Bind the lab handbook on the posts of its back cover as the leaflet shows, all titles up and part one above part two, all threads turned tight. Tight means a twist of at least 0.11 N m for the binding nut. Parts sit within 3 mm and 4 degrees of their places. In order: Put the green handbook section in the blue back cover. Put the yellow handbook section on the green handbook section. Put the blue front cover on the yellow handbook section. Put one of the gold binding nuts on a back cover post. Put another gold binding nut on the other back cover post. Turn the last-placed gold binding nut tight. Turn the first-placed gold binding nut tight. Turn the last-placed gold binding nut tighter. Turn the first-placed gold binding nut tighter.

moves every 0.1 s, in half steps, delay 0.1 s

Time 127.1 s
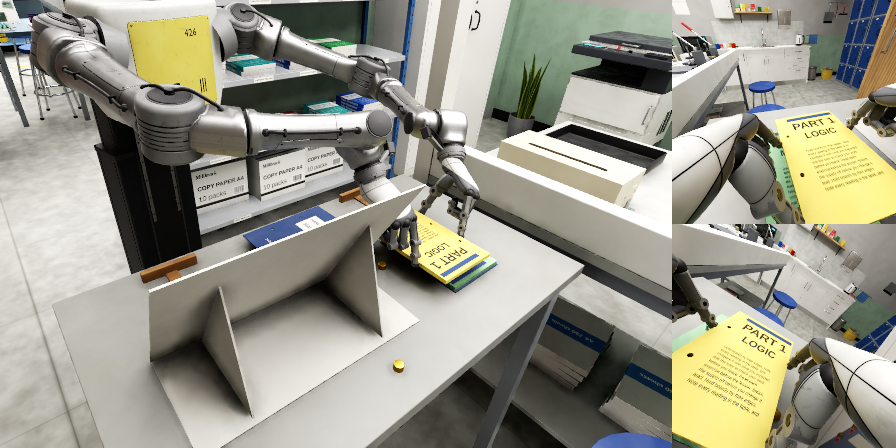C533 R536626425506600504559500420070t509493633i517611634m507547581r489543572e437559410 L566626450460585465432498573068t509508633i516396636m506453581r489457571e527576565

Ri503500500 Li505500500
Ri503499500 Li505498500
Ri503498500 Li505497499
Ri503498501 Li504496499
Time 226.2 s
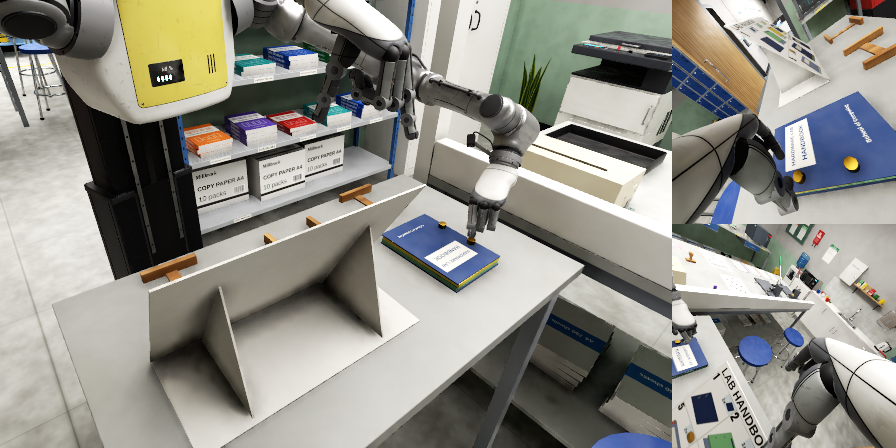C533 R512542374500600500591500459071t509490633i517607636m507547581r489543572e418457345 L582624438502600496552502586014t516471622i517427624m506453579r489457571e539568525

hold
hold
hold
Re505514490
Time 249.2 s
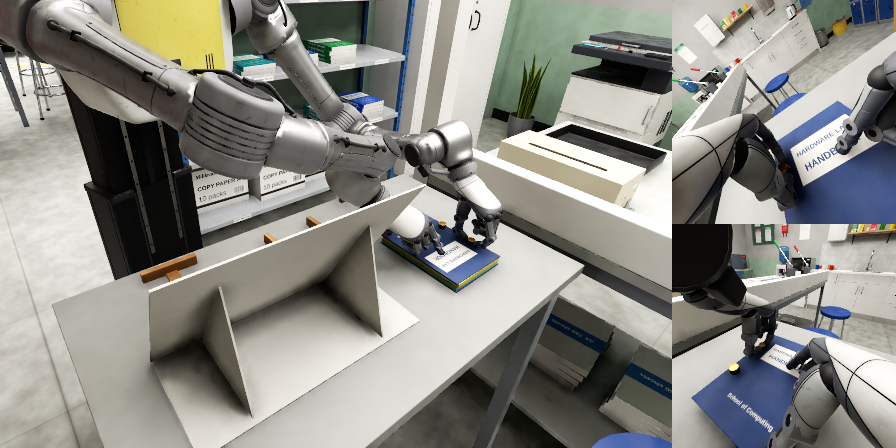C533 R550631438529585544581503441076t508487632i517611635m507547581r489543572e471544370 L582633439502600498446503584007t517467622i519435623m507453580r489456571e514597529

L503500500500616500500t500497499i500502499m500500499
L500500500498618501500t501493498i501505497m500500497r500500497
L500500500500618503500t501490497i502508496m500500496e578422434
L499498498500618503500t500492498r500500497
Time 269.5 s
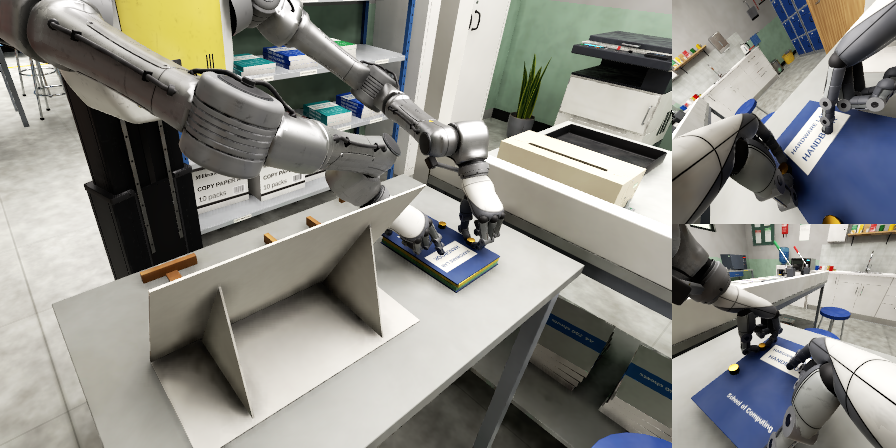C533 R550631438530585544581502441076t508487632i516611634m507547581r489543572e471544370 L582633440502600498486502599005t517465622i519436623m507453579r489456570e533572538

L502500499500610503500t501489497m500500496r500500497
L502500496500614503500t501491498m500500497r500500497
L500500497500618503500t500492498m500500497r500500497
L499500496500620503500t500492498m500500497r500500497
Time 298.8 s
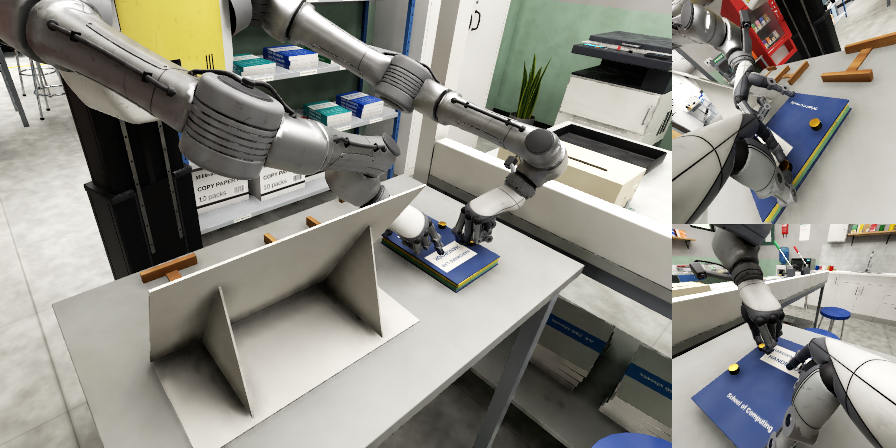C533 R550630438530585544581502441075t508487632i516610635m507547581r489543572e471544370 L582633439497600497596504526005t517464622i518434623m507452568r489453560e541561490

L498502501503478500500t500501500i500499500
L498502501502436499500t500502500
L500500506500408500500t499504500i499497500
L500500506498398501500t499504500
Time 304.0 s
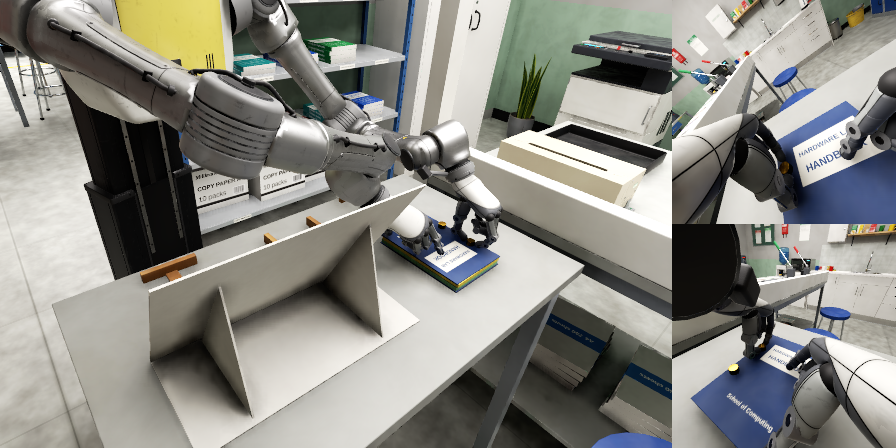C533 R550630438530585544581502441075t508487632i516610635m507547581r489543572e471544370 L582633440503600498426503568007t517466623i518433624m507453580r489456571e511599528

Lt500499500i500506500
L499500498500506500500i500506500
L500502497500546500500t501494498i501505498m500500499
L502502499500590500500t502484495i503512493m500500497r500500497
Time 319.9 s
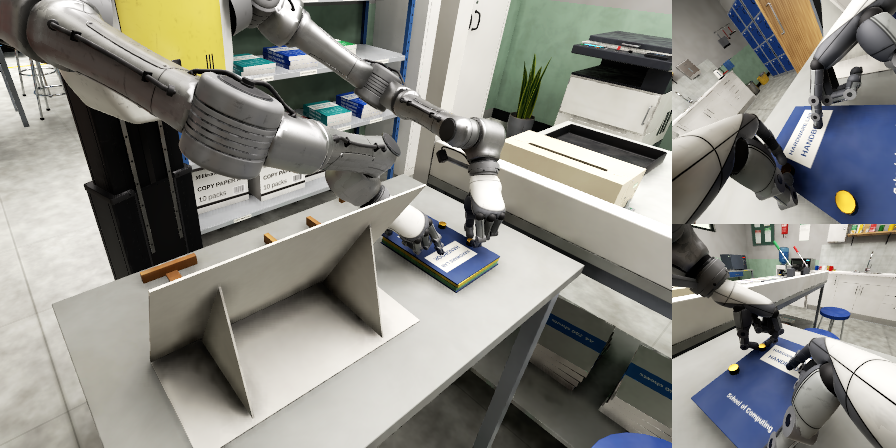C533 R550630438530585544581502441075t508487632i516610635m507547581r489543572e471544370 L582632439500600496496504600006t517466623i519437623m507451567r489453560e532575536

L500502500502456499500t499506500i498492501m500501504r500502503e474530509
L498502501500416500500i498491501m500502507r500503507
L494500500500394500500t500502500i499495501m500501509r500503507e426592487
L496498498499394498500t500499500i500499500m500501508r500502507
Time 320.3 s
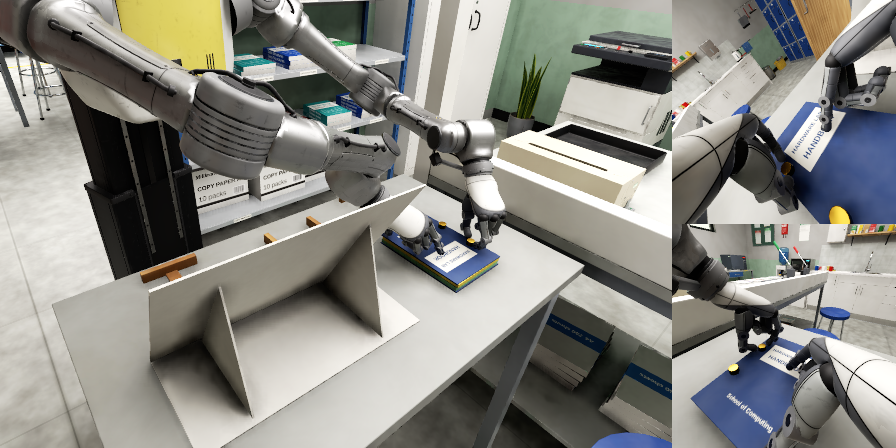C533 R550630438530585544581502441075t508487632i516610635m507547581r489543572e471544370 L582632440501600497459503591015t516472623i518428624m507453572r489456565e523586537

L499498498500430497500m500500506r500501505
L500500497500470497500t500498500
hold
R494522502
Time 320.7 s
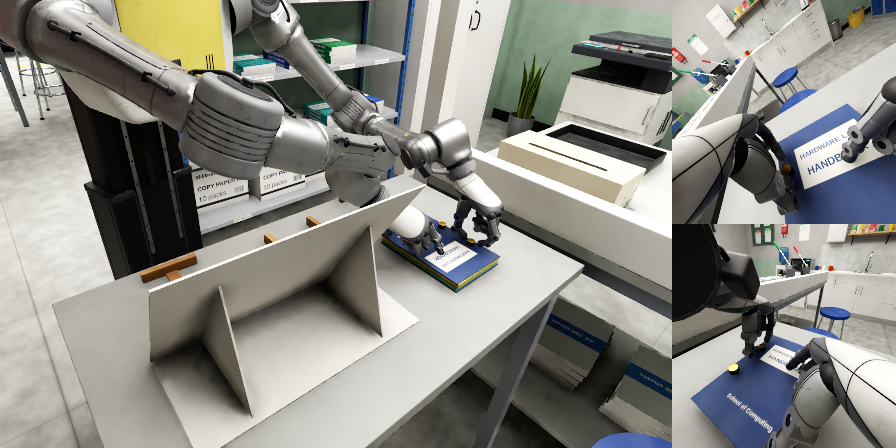C533 R550631438530585544581502441075t508487632i517610635m507547581r489543572e471544370 L582632440502600498426503567013t516470623i518429624m507453579r489457570e517594533

hold
hold
hold
hold
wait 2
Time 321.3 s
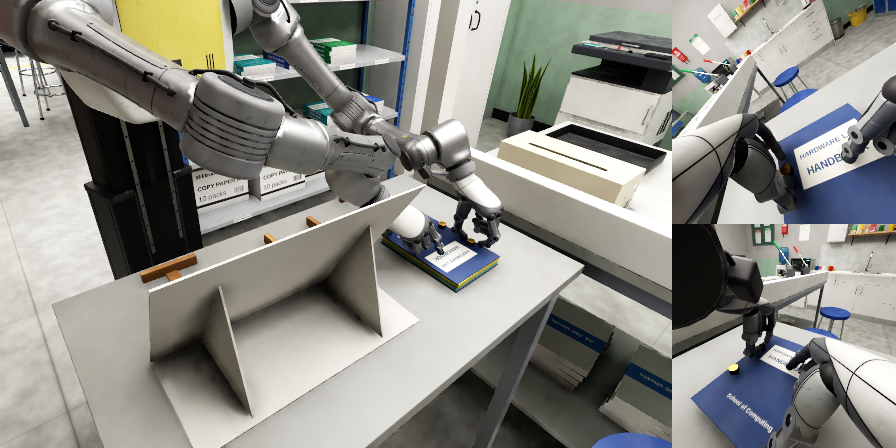C533 R550630438530585544581502441075t508488632i516610635m507547581r489543572e471544370 L582632440503600498426503567012t516470623i518429624m507453580r489457571e516594532

hold
hold
Ri496488502
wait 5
L498500501500502500500
L498502501500504500500t500497499i500502500
Lt501494499i500505500
L500500500t501494500
Lt501495500i501505500
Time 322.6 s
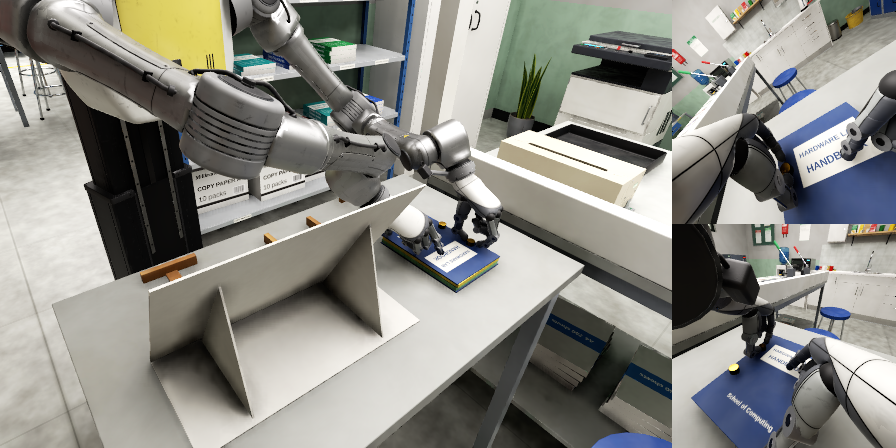C533 R550630438530585544581502441075t508488632i516610635m507547581r489543572e471544370 L582632440503600498427504568008t517466622i518431624m507453580r489457571e517594533

Lt500501500i501505500
Li501505500
Lt500498499i500501499
Lt501488497i501507496m500500499r500499499
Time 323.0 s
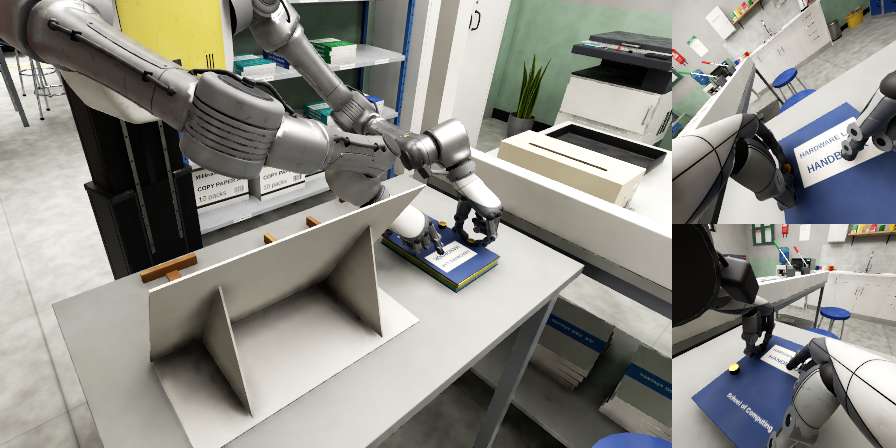C533 R550630438530585544581502441075t508488632i516610635m507547581r489543572e471544370 L582632440503600498427504568006t517467622i519436624m507453580r489457571e517594533

Ri497488502 Lt502480493i502515491m500500497r500500497
Lt503476491i504520489
Lt502478491i503517491m500500496r500500497
Lt502480492i503515492m500500497r500500497
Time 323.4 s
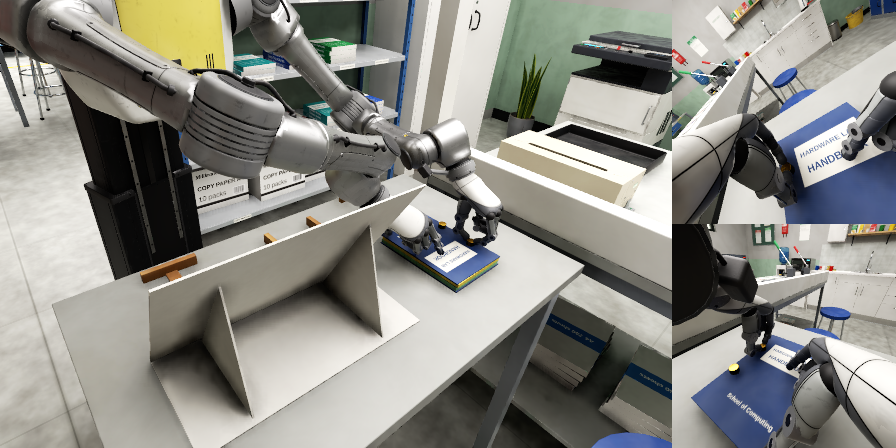C533 R550630438529585544581502441075t508488632i516610635m507547581r489543572e471544370 L582632440503600498427504568002t517464622i519437622m507453577r489457568e517594533

Lt502481492m500500497r500500497
Lt502481493i496515492m500500497r500500497
Lt502480492i501516491m500500497r500499497
Lt503479492i503517491m500500497r500499497
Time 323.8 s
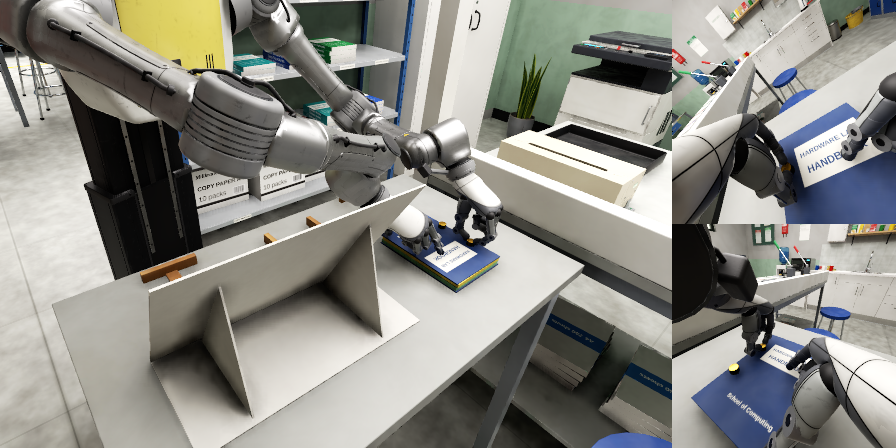C533 R550630438529585544581503441075t509488632i516610635m507547581r489543572e471544370 L582632440503600498427503568002t517463622i520437623m507453573r489457565e517594533

Lt503479491i502517490m500500497
Lt503478491i503518490m500499497r500499498
Lt503478491
Lt503478491m500499498r500499499
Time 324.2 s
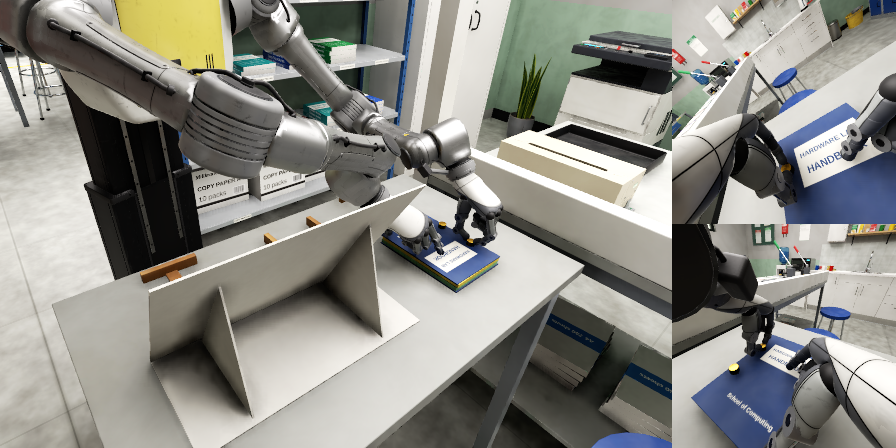C533 R550630438529585544581503441075t509488632i516610635m507547581r489543572e471544370 L582632440502600498427503568002t517463622i519437623m507452569r489455562e517594533

L502504499502502499500t503478491m500499499r499498499
L502504499502514499500t503478491
L502504499500528500500t503478491
L502504499500536500500t503478491
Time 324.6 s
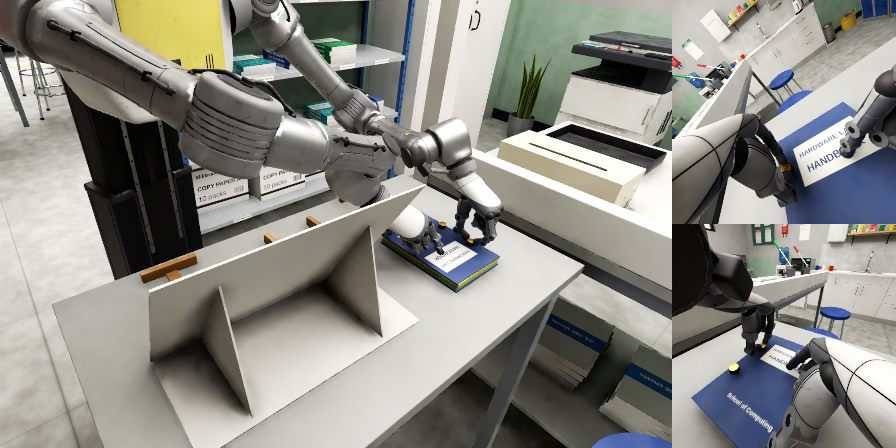C533 R550630438529585544581503441075t509488632i516610635m507547581r489543572e471544370 L582632440502600498434503575003t517463622i519437623m507451568r488453560e519591535

L502504499500536500500t503478491
L502504499499536498500t503478491
L502504499499538498500t503478491
L502504499500538500500t503478491
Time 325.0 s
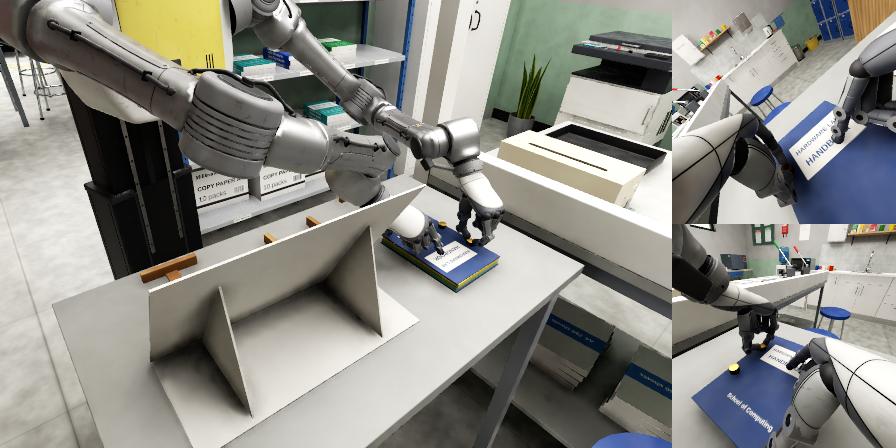C533 R550630438529585544581503441075t509488632i516610635m507547581r489543572e471544370 L582632440502600497455504589003t517463622i519437623m507451568r488453560e524585538

L503504497500538500500t503478491
L503504497500536500500t503478491
L502504499500536500500t503478491
L502504499500538500500t503478491
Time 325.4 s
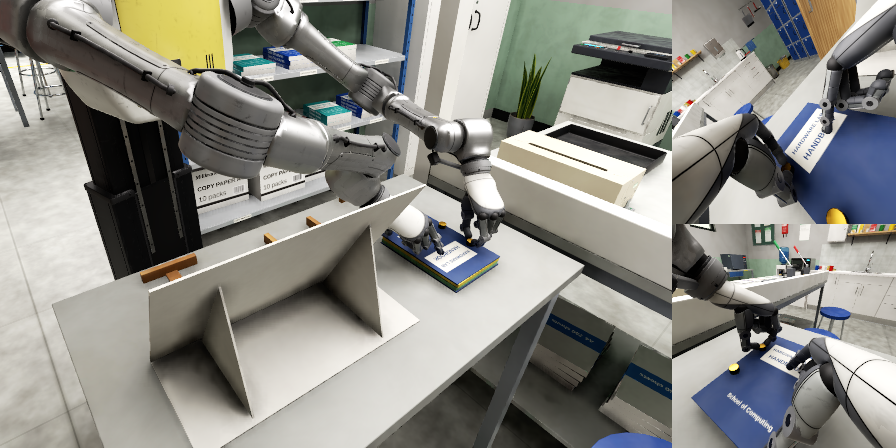C533 R550630438529585544581503441075t509488632i516610635m507547581r489543572e471544370 L582632440501600497476503597003t517463622i519437623m507451568r488453560e528579539

L502504499500536500500t502483494i503514493
L502504499500522500500t501494498i501505498
Lt500501500i500499500
hold
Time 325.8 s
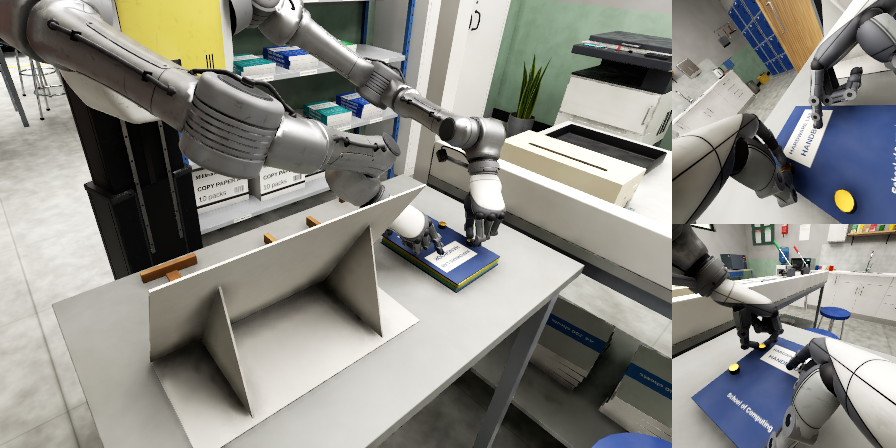C533 R550630438530585544581503441075t509488632i516610635m507547581r489543572e471544370 L582631440500600496496504600003t517464622i519437623m507451568r488453560e533574537

Lt500501500
Lt500501500i500498500
L500504500502494499500t499503500i499496500
L500504500502456499500t499506500i499493501m500501504r500501503
L497502500500416500500t499506500i499493501m500501506r501503507
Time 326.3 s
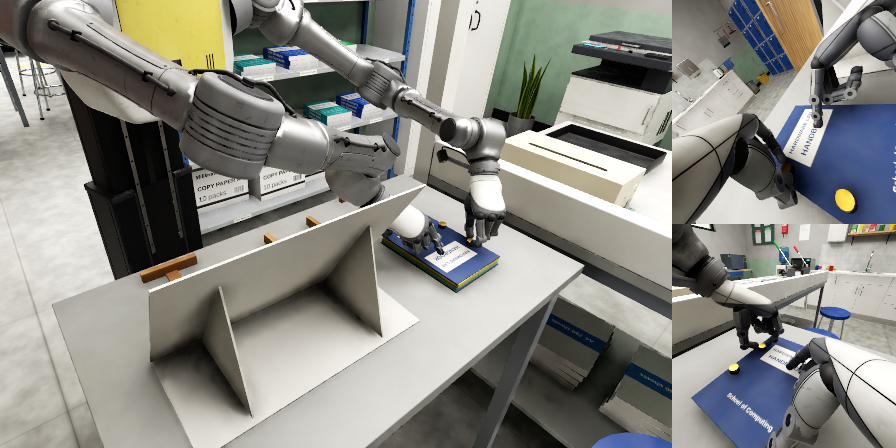C533 R550630438530585544581502441075t508488632i516610635m507547581r489543572e471544370 L583632440500600497491503600008t517466622i518433623m507451568r488453560e531576538

L494498500499394498500t499503500i499496501m500500506r501503507e428592490
L496498498499394498500t500500501i500499500m499500507r501502507
L499498498500428497500t500499500i500501500m499500506
L499500498500470497500m500501505r500500503
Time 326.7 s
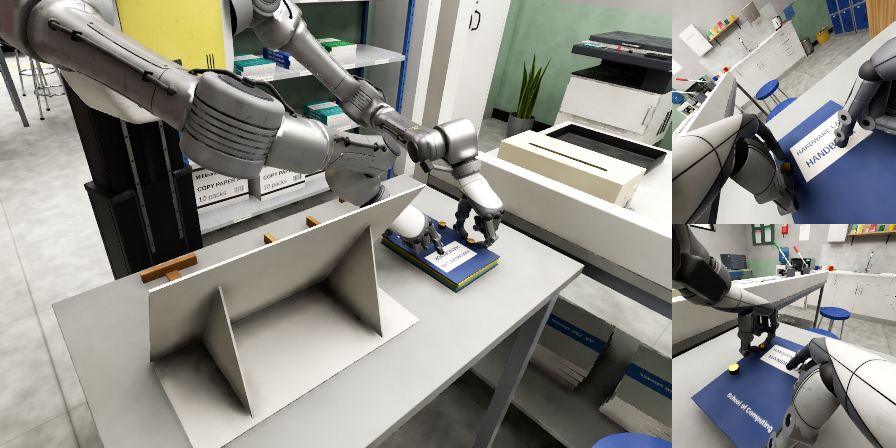C533 R550630438530585544581502441075t508488632i516610635m507547581r489543572e471544370 L582632440501600497435503576014t516471622i518428624m507452575r489456568e520589536

Lm500500502
Lm500500501
L500500500m500500501r500500501
hold
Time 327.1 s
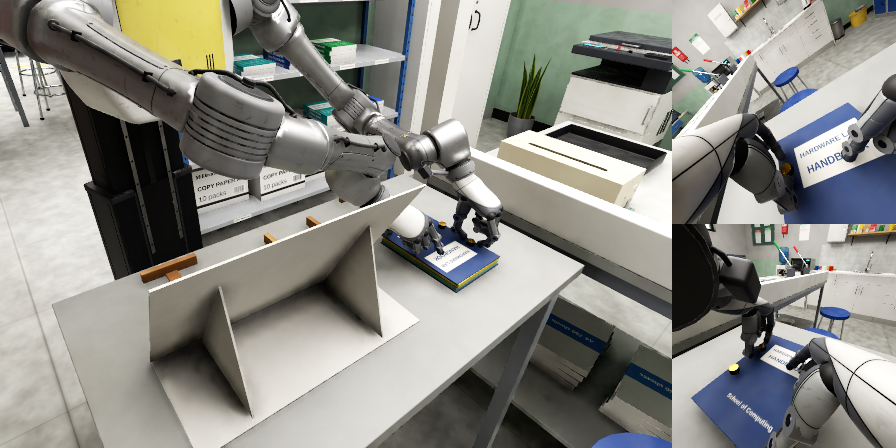C533 R550630438530585544581502441075t508488632i516610635m507547581r489543572e471544370 L582632440502600498426503567013t516470622i518429624m507453580r489456571e518593534

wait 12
L499500498500502500500
L499500496500504500500t500499500i500502500
Lt501495500i501505500
hold
Lt501495500i501505500
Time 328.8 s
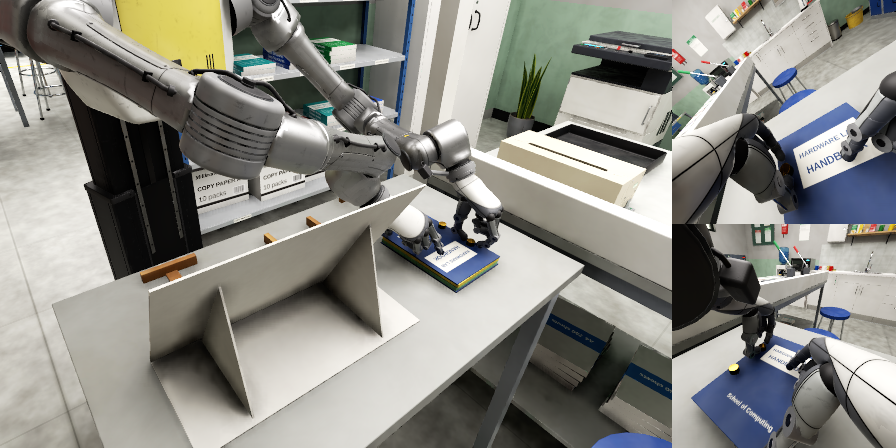C533 R550630438530585544581502441075t508488632i516610635m507547581r489543572e471544370 L582632440502600498427503568011t517469622i518430624m507453580r489456571e518592534

Lt500501500i500505500
Lt500501500i500505500
Li500503500
Lt501490497i501507496m500500499r500500499
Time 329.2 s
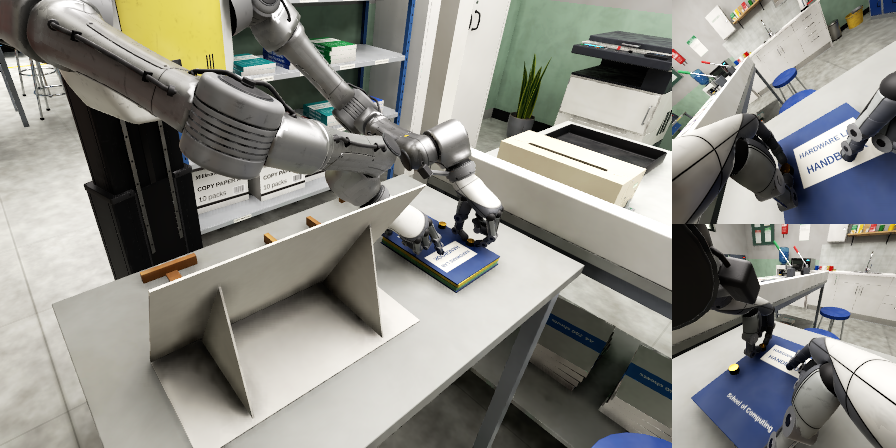C533 R550630438530585544581502441075t508488632i516610635m507547581r489543572e471544370 L582632440503600498427504568007t517468622i519436624m507453580r489456571e518592534

Lt502481494i503514492m500500496r500500497
Lt502476491i504520488
Lt502478491i504518489m500500496r500500497
Lt502477491i503518490m500500497r500500497
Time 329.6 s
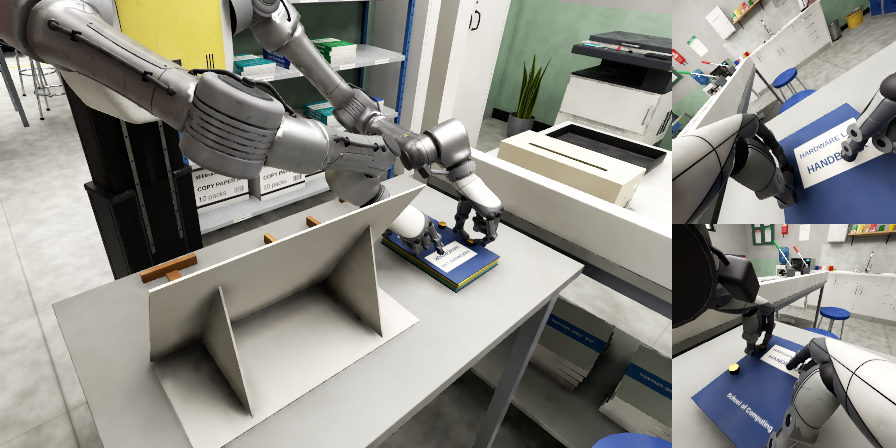C533 R550630438530585544581502441075t508488632i516610635m507547581r489543572e471544370 L582632440503600497427504568003t517465622i520438622m507453576r490456569e518592534

Lt502477491m500500497r500500497
Lt503477490m500500497r500500497
Lt502477490m500500497r500500497
Lt502478490m500500497r500499497
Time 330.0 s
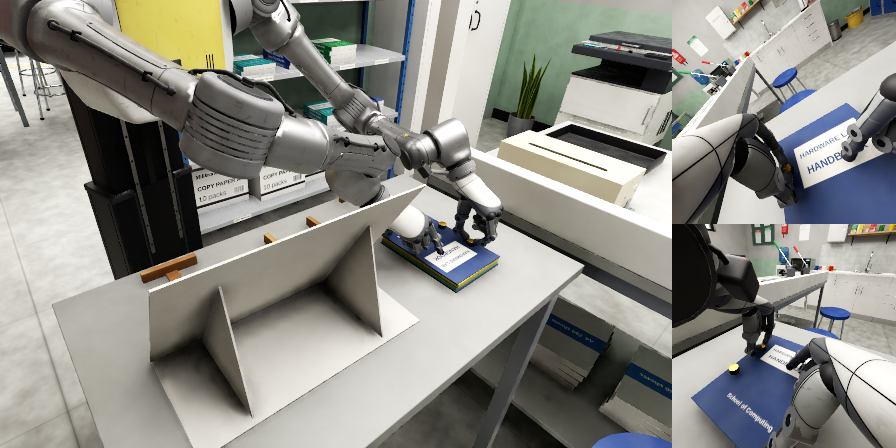C533 R550630438530585544581502441075t508488632i516610635m507547581r489543572e471544370 L582632440503600497427504568003t517464622i519438623m507453572r490456565e518592534

Lt502477490m500500497r500499497
Lt502477490m500499497
Lt502477490r500499498
Lt502477490m500499498
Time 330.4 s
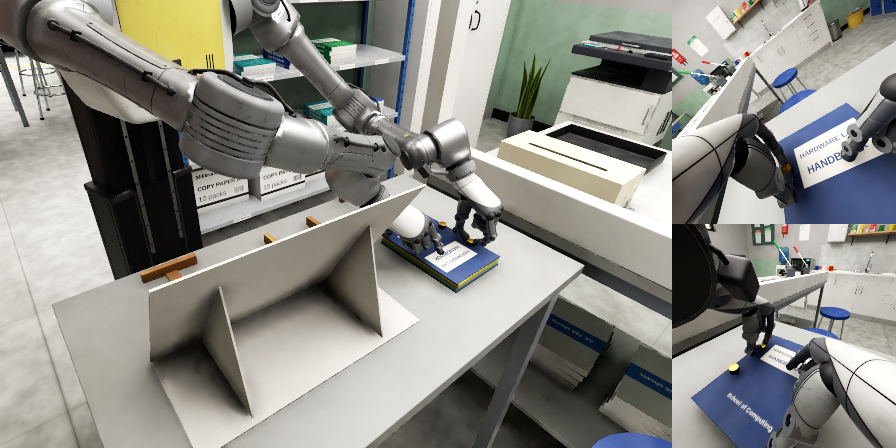C533 R550630438530585544581502441075t508488632i516610635m507547581r489543572e471544370 L582632440503600497427504568003t517464622i519438623m507452568r489455561e518592534

L499502498502502499500t502477490m500499499r499499499
L499502498502514499500t502477490r499499499
L500502497500528500500t502477490
L500502497500536500500t502478490
L502502499500538500500t502477490
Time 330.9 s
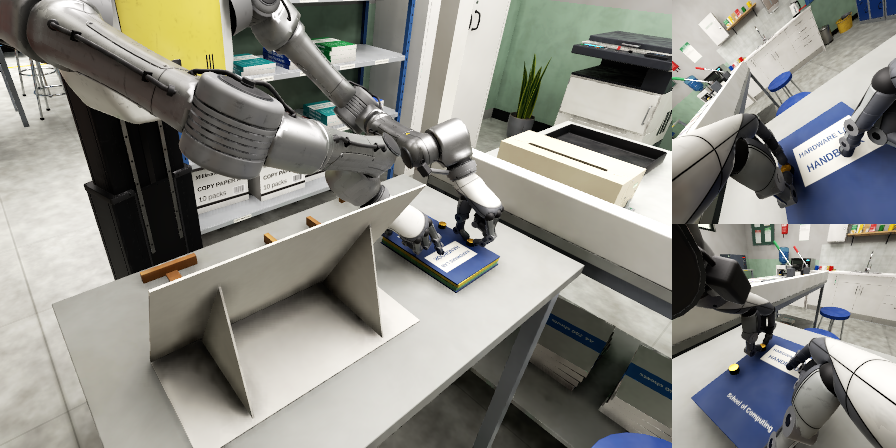C533 R550630438530585544581502441075t508488632i516610635m507547581r489543572e471544370 L582632440503600498433504574004t517464622i519438623m507451568r489454560e520590536

L502502499500538500500t502477490
L502502499501538502500t502477490
L500502497501538502500t502478490
L500502497500538500500t502478490
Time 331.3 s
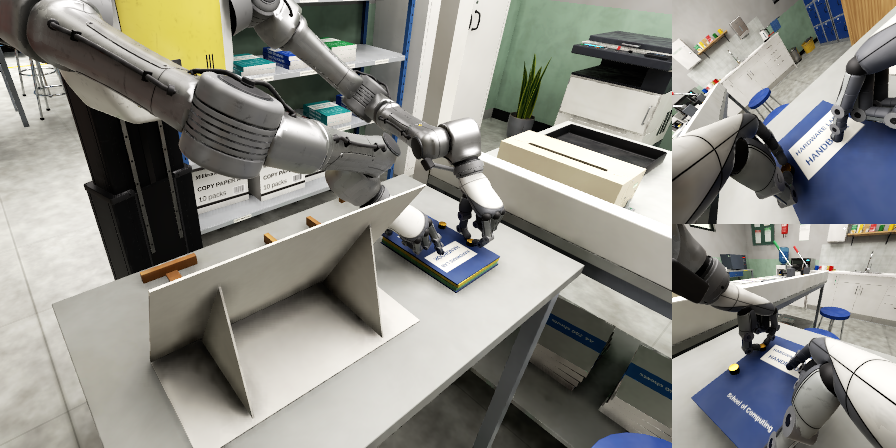C533 R550630438530585544581502441075t508488632i516610635m507547581r489543572e471544370 L582632440502600497455504589003t517464622i519438623m507451568r489454560e525583539

L500504497498538501500t502478490
L499504498498538501500t502478491
L499504498501538502500t502478491
L497504497501534502500t502484494i503515493
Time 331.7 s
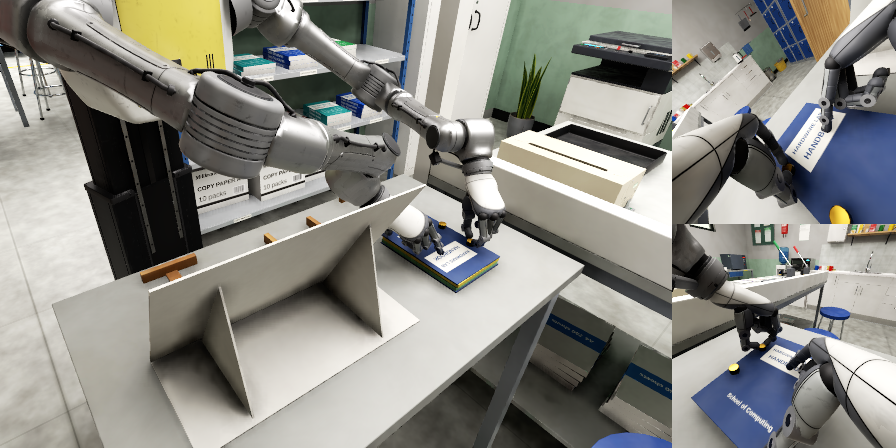C533 R550630438530585544581502441075t508488632i516610635m507547581r489543572e471544370 L583632440501600496483504599003t517463621i519437623m507451568r489454560e532574538

L497504497500522500500t500495498i501505498
L499504498500508500500t500501500i499500500
Lt500501500i499499500
Lt500501500i499498500
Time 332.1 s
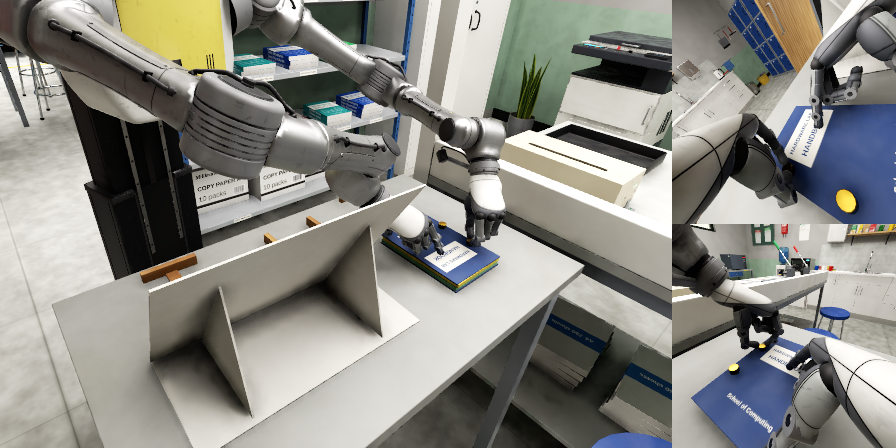C533 R550630438530585544581502441075t508488632i516610635m507547581r489543572e471544370 L583631439501600496496504600004t517465622i519438623m507451568r489454560e534572537

Lt500501500i500498500
L500504500500492500500t499503500i499496500
L498504501501456502500t499506500i499492500m500501504r500501503
L497502500501416502500t499506501i498492501m500502507r500501506
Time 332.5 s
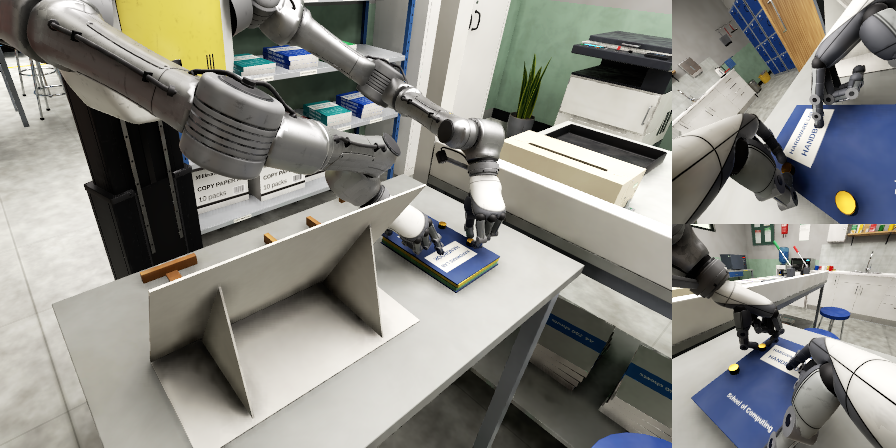C533 R550630438530585544581502441075t508488632i516610635m507547581r489543572e471544370 L583632439501600497491503600008t517467621i519434623m507451568r489454560e533573537

L496498498499394498500t499503501i499496501m500502508r500501507e430592492
R496520501 L496498498499396496500t500499501m500501508r501501506
L497498500500430497500r501501505
L499500498500470497500m500499504r501501504
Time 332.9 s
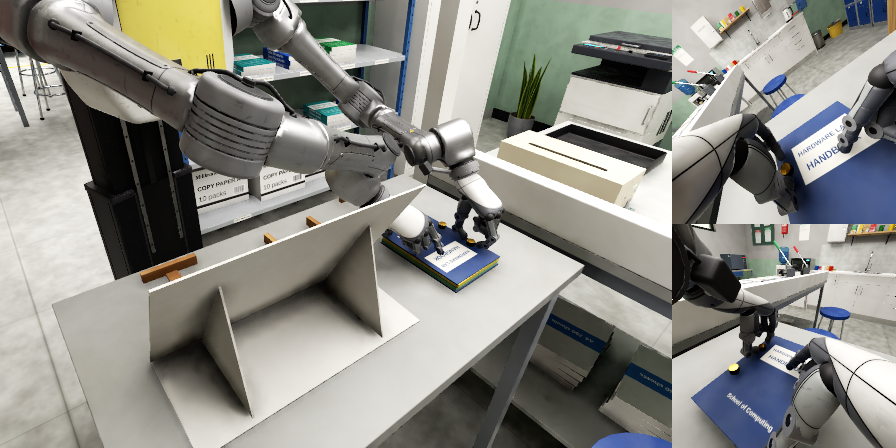C533 R550630438530585544581502441075t508488632i516610635m507547581r489543572e471544370 L582632440502600497430503571013t516470623i518429624m507454577r489455568e522588537

R496522501
hold
Ri498488502
hold
hold
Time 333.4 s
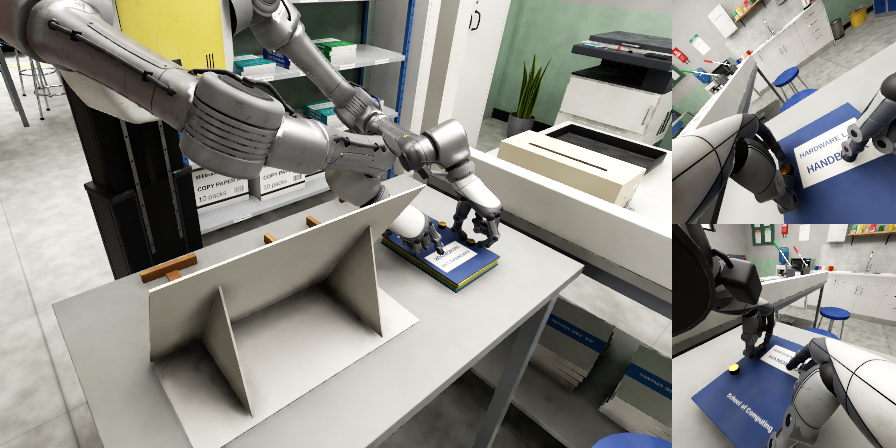C533 R550630438530585544581502441075t508487632i517609635m507547581r489543572e471544370 L582632440503600498426504567013t516469623i518429624m507453580r490456571e519591535

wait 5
Ri497488502
hold
hold
hold
hold
L499498498500502500500
L499498498500504500500t500497500i500502500
Lt501494500i501505500
Li501505500
Lt501494500i501505500
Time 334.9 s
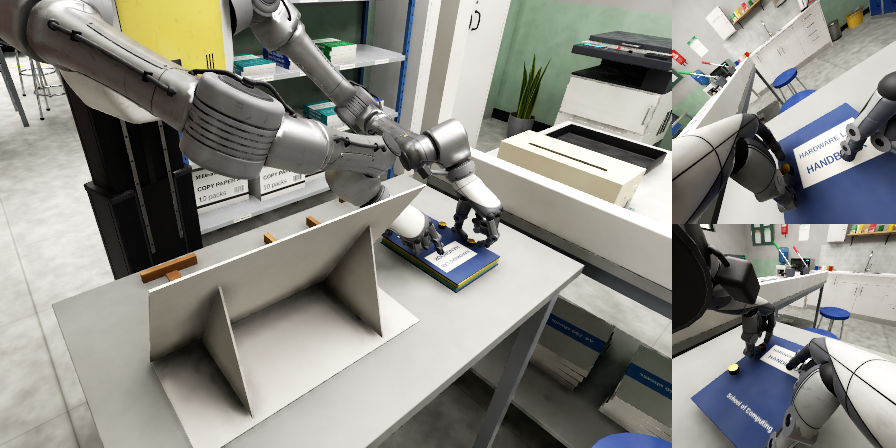C533 R550630438530585544581502441075t508487632i517609635m507547581r489543572e471544370 L582632440503600498427504568009t517467623i518430624m507453580r490456571e519591535

Lt500500499i500505500
Lt500500499i500505500
Lt501497499i500501499
Lt501488497i501508496m500500499r500500499
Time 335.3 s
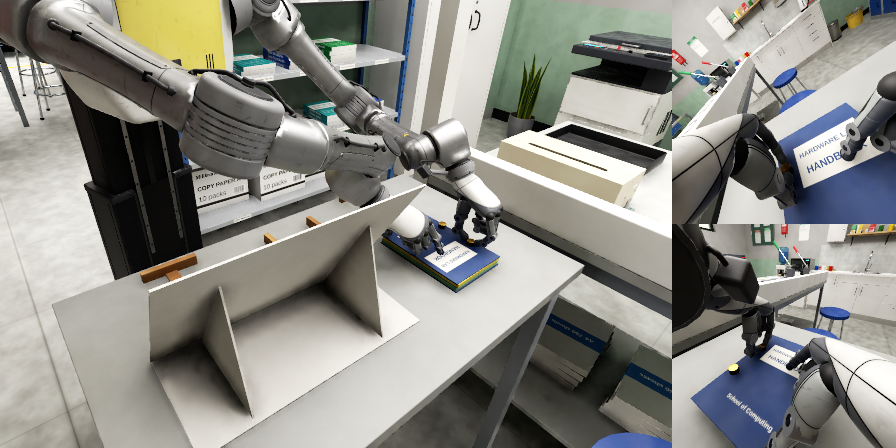C533 R550630438530585544581502441075t508487632i517609635m507547581r489543572e471544370 L582632440503600497427504568006t517466622i518435624m507453580r490456571e519591535

Lt502480493i503515491m500500496r499500497
Lt503476490i504520489
Lt502480492i503516491m500500497r500500497
Lt502479492i503517491m500500497r500500497
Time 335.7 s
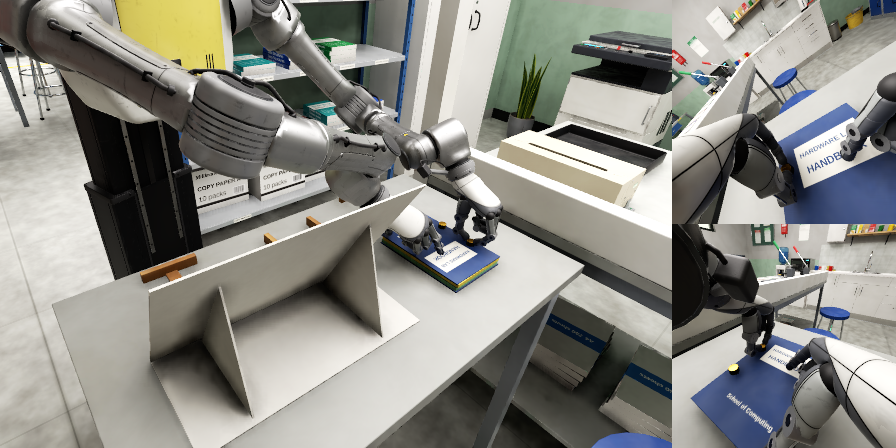C533 R550630438530585544581502441075t508487632i517610635m507547581r489543572e471544370 L582632440503600497427504568002t517463622i519437623m507453577r489456569e519591535

Lt502478491i504517490m500500497r500500497
Lt502478491i503518490m500500497r500500497
Lt502481492i500516491m500500497r500499497
Lt502480492m500500497r500499497
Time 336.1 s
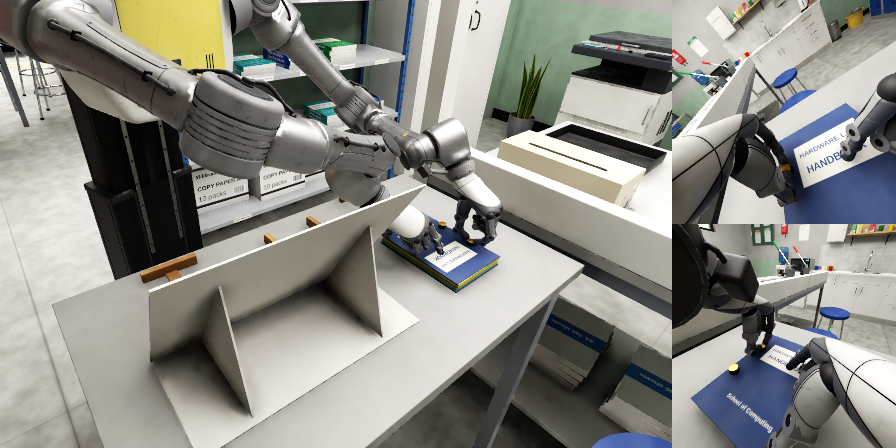C533 R550630438530585544581502441075t508487632i516609635m507547581r489543572e471544370 L582632440503600498427504568002t517463622i520437623m507452573r489456565e519591535

Lt502480492m500500497
Lt502479492m500499497r500499498
Lt502479492
L502504499t502479492r500499499
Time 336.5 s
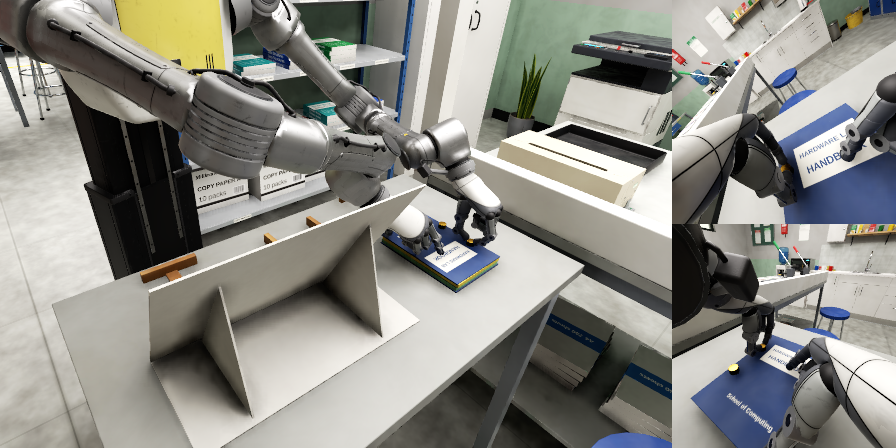C533 R550630438530585544581502441075t508487632i516610635m507547581r489543572e471544370 L582631440503600498427504568003t517463622i519437623m507452569r489455562e519591535

L502504499500502500500t502479491i503517490
L502504499500514500500t502479491
L500504497500528500500t502480492i501516491
L502504496500536500500t502484494i495511494m500500501
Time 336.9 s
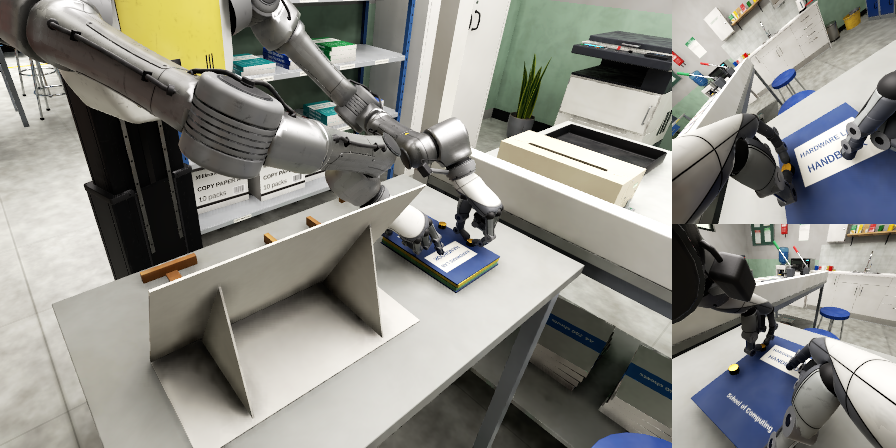C533 R550630438530585544581502441075t508487632i516609635m507547581r489543572e471544370 L582632440503600498429504571001t518463622i526439623m507451569r489454561e520590536

L503504497500538500500t502488496i495507496r500500501
L507504502500536500500t502490497i500504498m500501503r500501502
L507504502500536500500
L507504502500536500500t502489497m500501503r500501503
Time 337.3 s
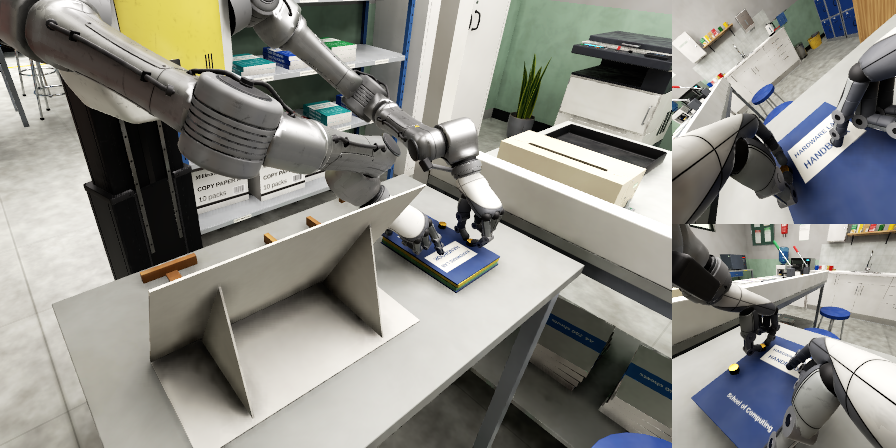C533 R550630438530585544581503441075t509488632i517610635m507547581r489543572e471544370 L581632439502600497452503588003t517464622i519438623m507452570r489454563e527581539

L507502502499538498500
L507502499499538498500
L506504500500538500500t502490497m500500501
L504506499501536502500t502493498i500502500m500500502r500500501
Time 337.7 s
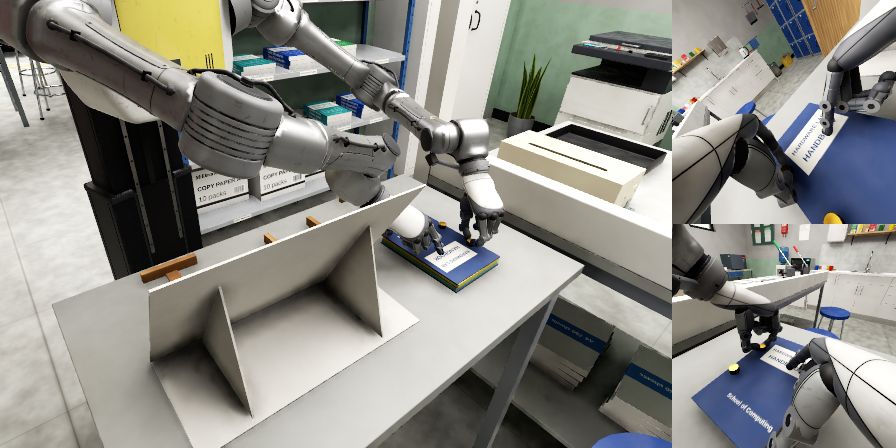C533 R550630438530585544581503441075t509488632i516610635m507547581r489543572e471544370 L582631439502600497477504597003t517464622i519437623m507453573r489455565e532574540

L504506499501534502500t501495499i500501500
L503506497500522500500t500499500i500501500m500500499
Lt500501500i500501500r500500499
Li500499500r500500499
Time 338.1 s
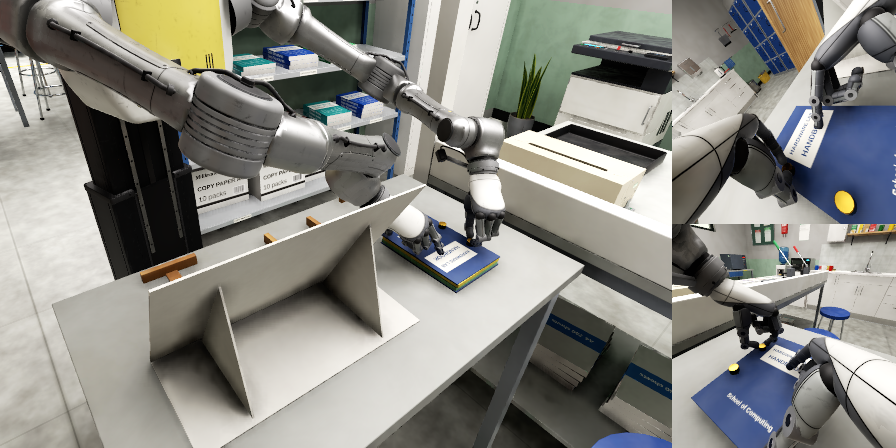C533 R550630438530585544581503441075t509488632i516610635m507547581r489543572e471544370 L582631439501600497496503600003t517464622i519437623m507453573r489455566e535571538

Lt500501500
R496520501 Lt500501500i500498500
L497502500501494502500t499503500i499496500
L497502500501458502500t499505500i499493500m500500503r500501502
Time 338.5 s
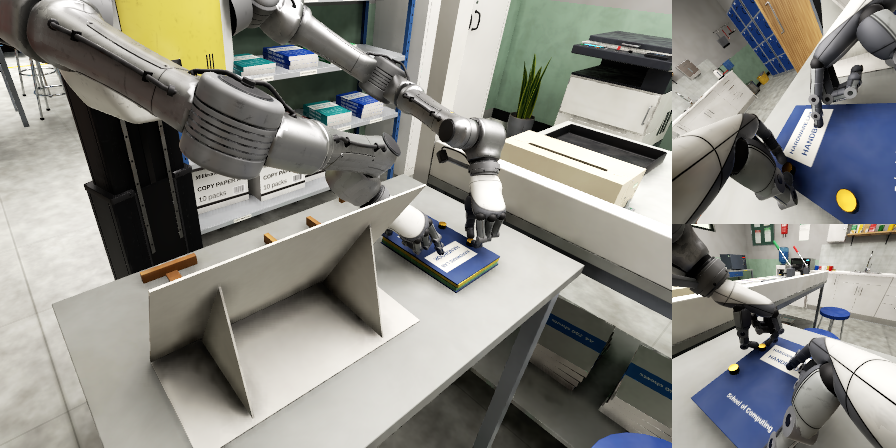C533 R550630438530585544581502441075t508488632i516610635m507547581r489543572e471544370 L583632439501600497495503600005t517466622i519436622m507453572r489455565e534571538

L497500500500420500500t499505501i499493501m500500505r500501504
R494520502 L494500500499398498500t500502500i500496501m499500506r500501505e432592497
L496498498499394498500i500499501
L499500498499424498500m500500503r500500503
